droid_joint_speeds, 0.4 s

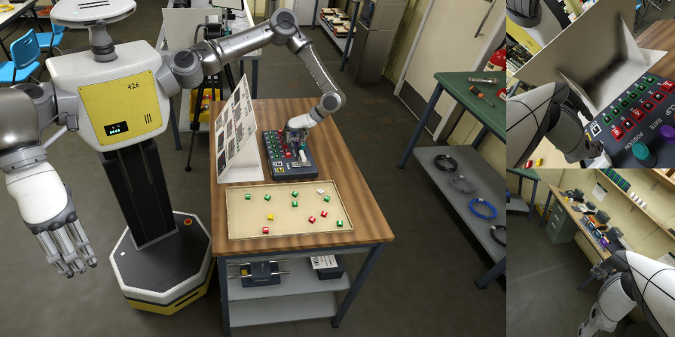R joints 79 66 -37 102 -107 98 -133, 605 -222 424, 0 0 -100, 100 0 0, 104, tips 9 -10 133, 25 112 135, 7 113 135, -11 113 131. L joints 66 104 -104 90 -44 83 33, 341 547 133, -2 -2 -100, 59 80 -3, 24, tips 14 -23 134, 17 -79 135, 7 -47 79, -11 -44 71. Torso joints 787. Base. Camera 1033 -152 899, -59 43 -69, 57 82 3

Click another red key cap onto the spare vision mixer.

[0.00, 0.00, 0.00, 0.01, 0.00, 0.00, 0.01, 0.00, 0.000, 0.000, 0.000, 0.000, 0.000, 0.000, 0.000, 0.000, 0.000, 0.000, 0.000, 0.000, 0.33, -0.41, 0.20, -0.24, -0.50, 0.62, -0.44, 0.77, 0.000, 0.000, 0.000, 0.000, 0.000, 0.000, 0.000, 0.000, 0.000, 0.000, 0.000, 0.000, 0.001, 0.000, 0.000, 0.000]
